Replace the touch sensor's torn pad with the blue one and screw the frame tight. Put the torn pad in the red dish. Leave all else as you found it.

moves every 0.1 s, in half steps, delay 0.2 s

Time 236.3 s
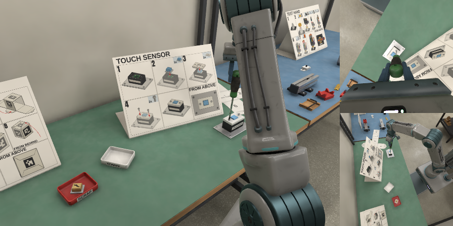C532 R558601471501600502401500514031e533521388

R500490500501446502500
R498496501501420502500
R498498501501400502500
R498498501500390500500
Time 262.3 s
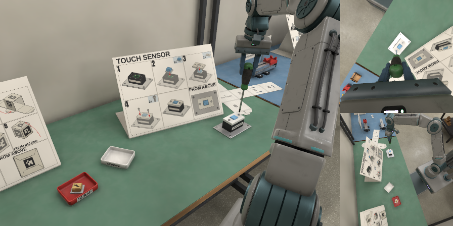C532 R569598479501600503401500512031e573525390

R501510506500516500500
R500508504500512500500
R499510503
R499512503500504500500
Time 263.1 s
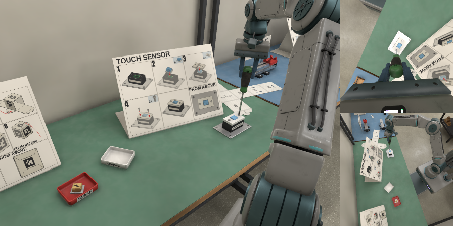C532 R569601480501600503403500523031e573527392

R500508500499584498500
R500508500499606498500
R500508500497618499500
R500508500498620501500
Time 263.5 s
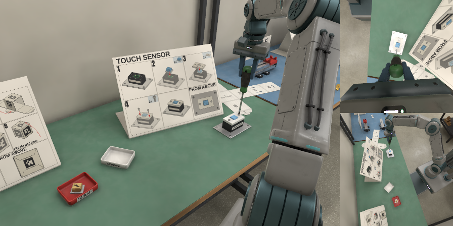C532 R569601480503600503421500562031e570526392

R500508500500622500500
R500508500499622498500
R500508500497620499500
R500508500497620499500
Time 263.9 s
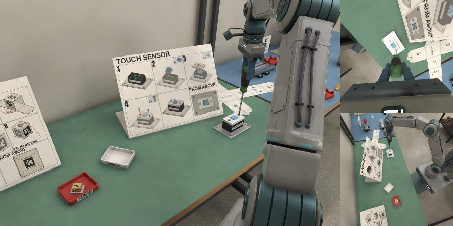C532 R570601480503600500494500600031e564526394

R499508498500622500500
R497508499499622498500
R498508501497620499500
R500508500497620499500e488504507
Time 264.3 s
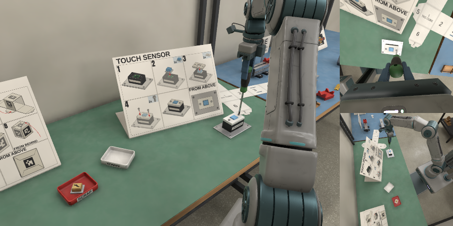C532 R570601480502600498571500571031e559526395

R500508500500620500500e488502503
R499508498500620500500e482500502
R498508501498622501500e479502504
R498508501497622499500e479500504
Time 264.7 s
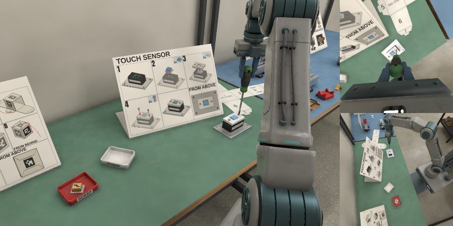C532 R570601480499600497600501495031e556526397

R498508501499620498500
R500508500500620500500
R500508500500620500500
R500508500498622501500
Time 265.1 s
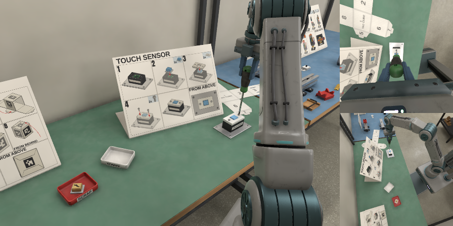C532 R569601480497600498563500422031e552526397

R498508501497622499500
R498508501497620499500
R498508501499620498500
R500506500499620498500
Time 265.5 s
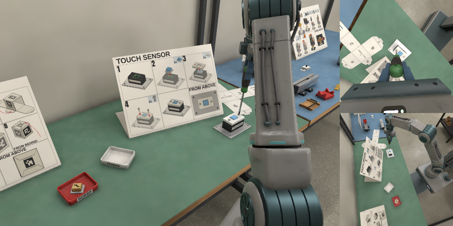C532 R569601480497600501483501401031e547526397

R500506500500622500500
R500506500500620500500
R500506500497618499500
R498506501497612499500
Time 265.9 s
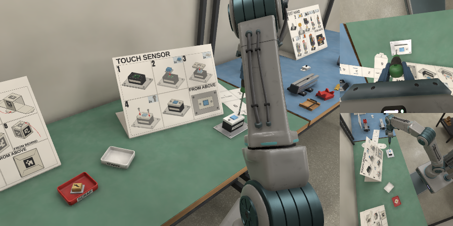C532 R569601480498600504415501447031e541527397

R500506500500588500500
R499506498500558500500
R500506500500530500500
hold
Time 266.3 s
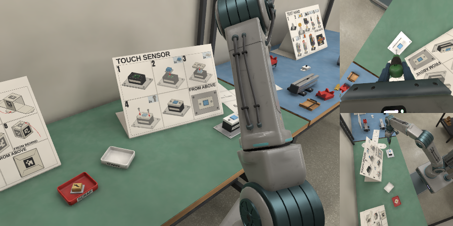C532 R569601480501600504401500513031e535529398

hold
hold
R498496501500494500500
R498488501500484500500
R498488501500466500500
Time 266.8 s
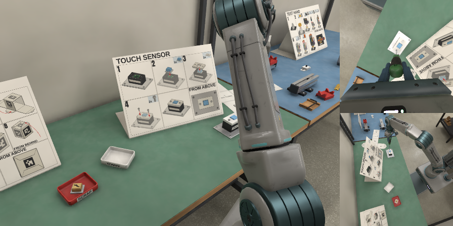C532 R569601480501600504402500521031e534529398

R499492498500446500500
R500496500500420500500
R500498500501400502500
R500498500501390502500
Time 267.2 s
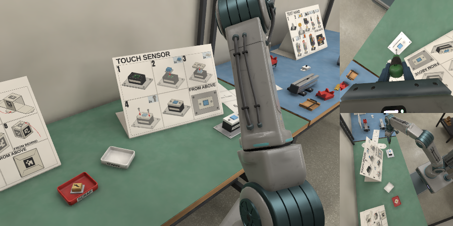C532 R569600480501600503400501499031e535528398

R497498499501386502500
R497496499501386502500
R497498499501386502500
R500498500502388499500
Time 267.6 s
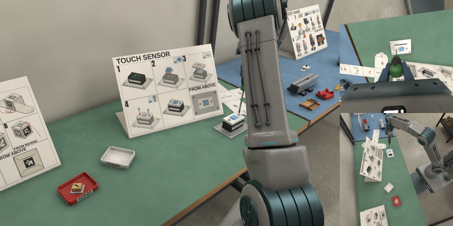C532 R569599480498600502435500424031e542526397

R497498499502386499500
R499496498501386502500
R500498500501386502500e531500500
R500498500500388500500
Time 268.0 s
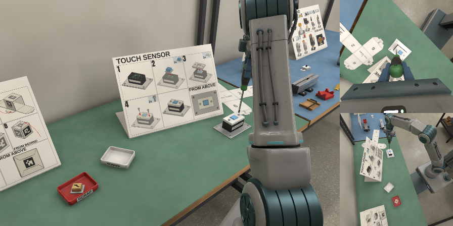C532 R569599480497600501499501400031e546526396

R497496499500388500500
R497498499500386500500
R500498500501386502500
R500498500501386502500
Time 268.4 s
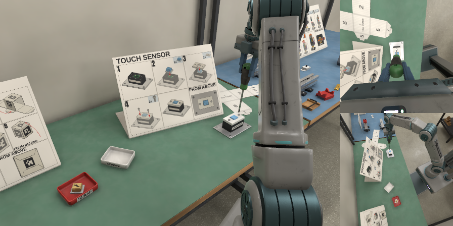C532 R568599480497600498571500430031e551526397

R500498500501386502500
R500498500502386499500
R499498498502386499500
R497496499502388499500
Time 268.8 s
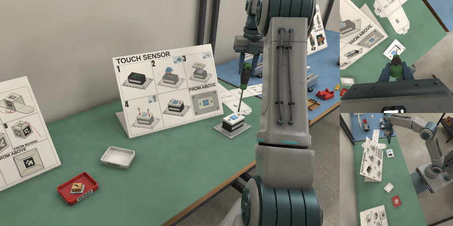C532 R568598480499600496600501503031e555526396

R498498501500388500500
R498498501500390500500
R500498500500396500500
R500498500501420502500
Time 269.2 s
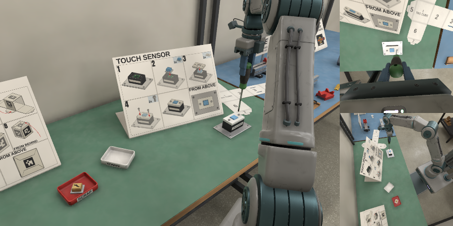C532 R568598480502600497568500574031e558526395

R500500500501448502500
R500500500500474500500
hold
hold
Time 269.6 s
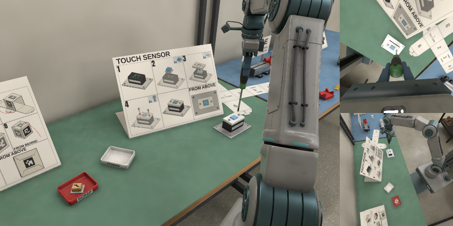C532 R568598481503600499517501599031e561525394

R500500500500500500500
hold
hold
R504508500500510500500
R511514498500518500500
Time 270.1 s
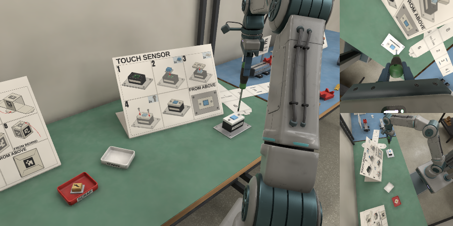C532 R568598481503600499512501599031e561525394

R509518499
R504514500
R500512500e508504502
R499510498500504500500
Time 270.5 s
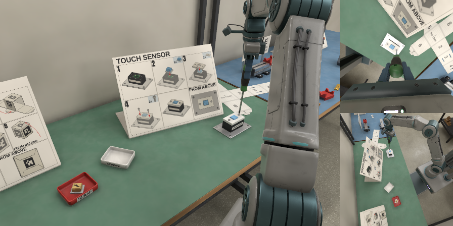C532 R570601480503600499520501598031e561526395

R500508500500524500500
R500508500500550500500
R500508500498580501500
R498508501500602500500
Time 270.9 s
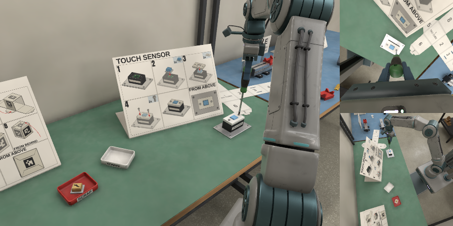C532 R570602480503600498530501595031e562526395

R498508501497612499500
R498508501497614499500
R500508500500614500500
R499508498500614500500
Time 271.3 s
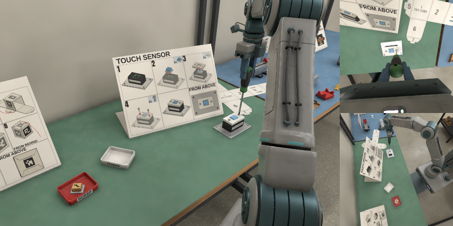C532 R570602480501600496585501553031e558527396

R498508501499614498500
R498508501497614499500
R498508501500616500500
R500508500500616500500
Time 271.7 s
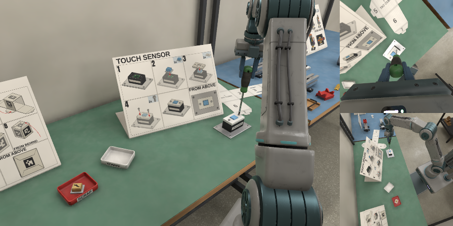C532 R569602480499600497597501477031e554527397

R498508501500614500500
R499508503498614501500
R499508503500614500500
R498508501499614498500
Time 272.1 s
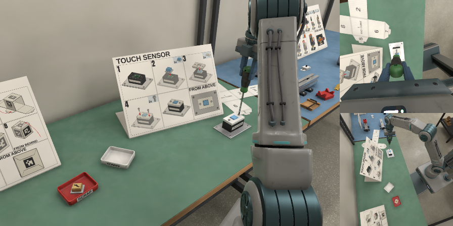C532 R569602480497600499551501414031e550526397

R498508501499614498500e478498499
R499508503500616500500
R501508502500616500500
R499508503499614498500
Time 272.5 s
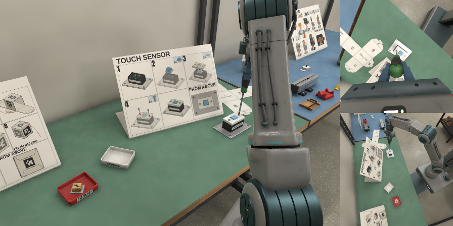C532 R569601480497600502474501403031e545526397

R498508501499614498500
R500508500499614498500
R500508500500612500500
R501508502499604498500
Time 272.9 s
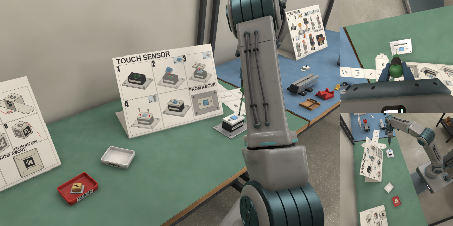C532 R569601480499600503412501452031e540527397

R499508503499580498500
R500508500499554498500
R500508500500528500500
hold
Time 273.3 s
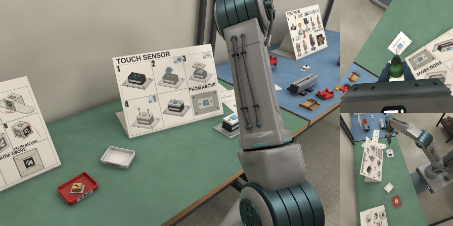C532 R569601480501600503401501514031e534529399

hold
hold
R498498501500494500500
R498490501500484500500
R498488501500464500500
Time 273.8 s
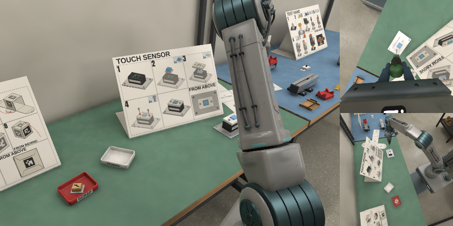C532 R569601480501600503402501522031e533529399

R500490500502446499500
R500496500502420499500
R500498500501400502500
R499498498501390502500
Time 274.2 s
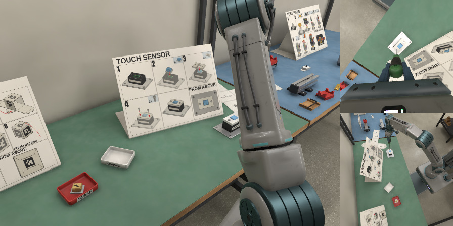C532 R569600481501600503400501499031e535528398

R500496500501388502500
R497496499500386500500
R497498499500386500500
R497498499501386502500
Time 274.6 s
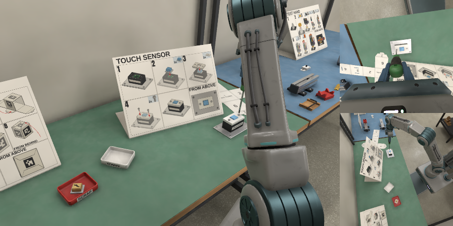C532 R569600481498600503427501432031e541526397

R500498500501386502500
R500498500501386502500
R498498501500386500500
R497496499502386499500
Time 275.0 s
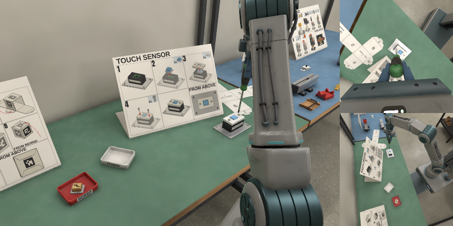C532 R569599480496600501499501400031e546526397

R499498498503388501500
R499498498501388502500
R500498500500386500500
R498498501500386500500
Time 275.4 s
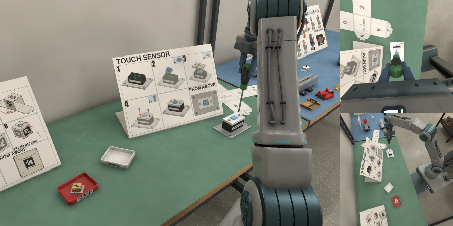C532 R569599480497600498571501430031e550526397

R499498498500386500500
R499498498501386502500
R500498500501386502500
R498496501503388501500e525498494
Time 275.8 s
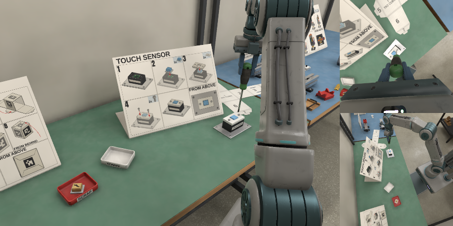C532 R568599480499600496600501503031e554526397

R498498501502388499500
R499498498502390499500
R500498500500396500500
R500498500500420500500
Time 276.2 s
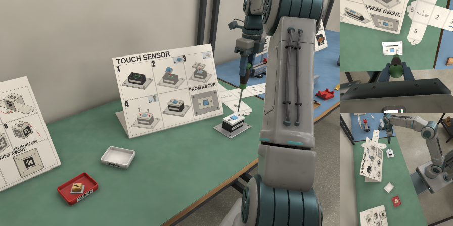C532 R568598481502600497568501574031e558526396

R498498501500448500500
R498498501500474500500
hold
hold
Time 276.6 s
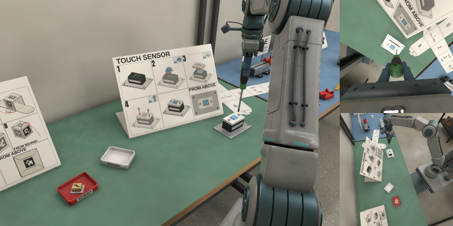C532 R568598481504600498516501599031e561526395

hold
R499500498
hold
hold
hold
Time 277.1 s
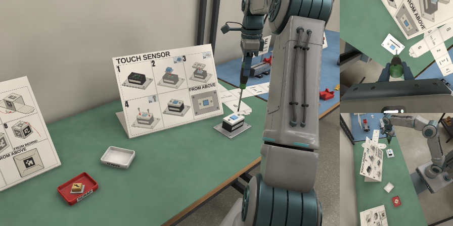C532 R568598481504600498512501599031e561526395

R504504500500506500500
R506508499500512500500
R508510497500516500500
R506508499500514500500
R503510498
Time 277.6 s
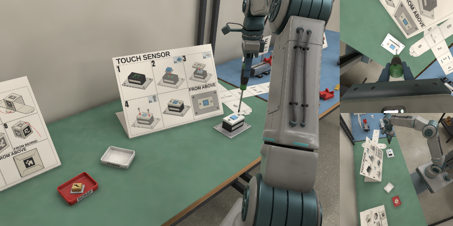C532 R569599480503600498518501598031e561526395

R500512500
R500512500
R500510500500504500500
R500508500500526500500
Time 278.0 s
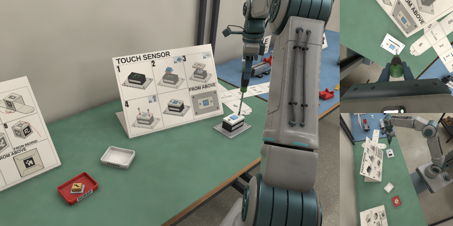C532 R570602480503600498522501597031e561526395

R500508500500554500500
R500508500500586500500
R500508500500608500500
R498508501497618499500
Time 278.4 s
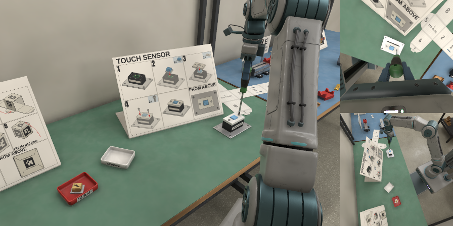C532 R570602480502600498546501589031e560526395

R498508501497620499500
R500508500500620500500
R500508500500620500500
R500508500500620500500
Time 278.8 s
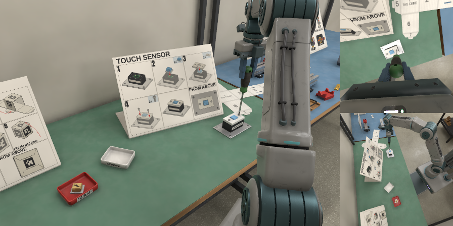C532 R569602480500600496596501527031e556527397

R498508501497620499500
R498508501497620499500
R498508501497620499500
R498508501500620500500
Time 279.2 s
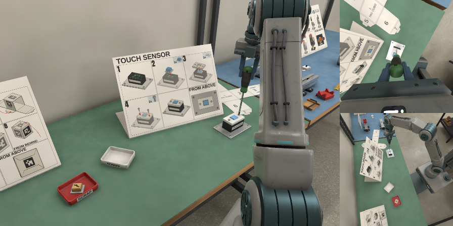C532 R569602480497600498585501447031e552527397

R500508500500622500500e482498497
R498508501500620500500e481498500
R501508502498612501500
R498508501500590500500
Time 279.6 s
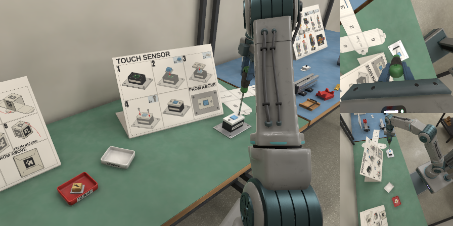C532 R569602480497600501518501402031e548526397

R500508500500564500500
R500508500500534500500
R501508502498516501500
hold
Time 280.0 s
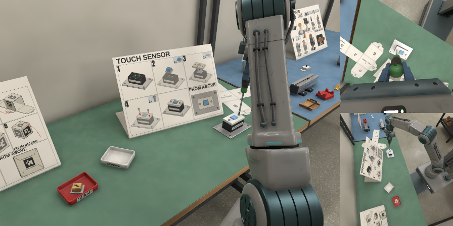C532 R569602480498600503465502406032e544526397

R498508501500506500500
hold
hold
R500506500501490502500
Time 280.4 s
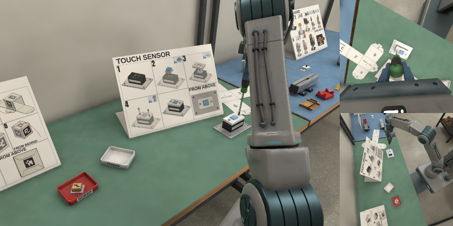C532 R569602480498600502464501407032e544527397

R500502500501474502500
R500488500500470500500
R496472498501470497500
R485470476505446492500
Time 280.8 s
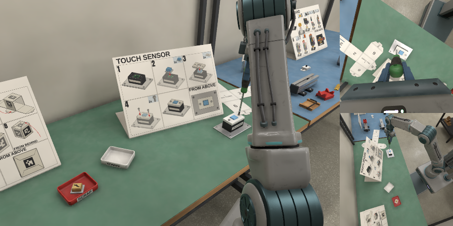C532 R569602480497600502474501403032e544526397

R472480451506416487500
R461492434506396482500
R459496431503392482500
R460498428499390479500
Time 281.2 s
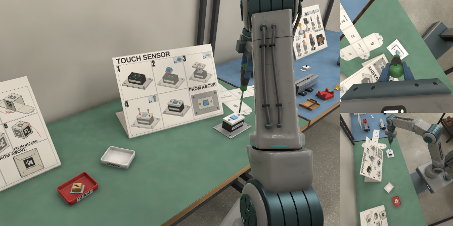C532 R566597474503600505518504402032e544521390

R458498429496390479500
R458498429495390477500
R458498429492392476500
R458498429489392474500
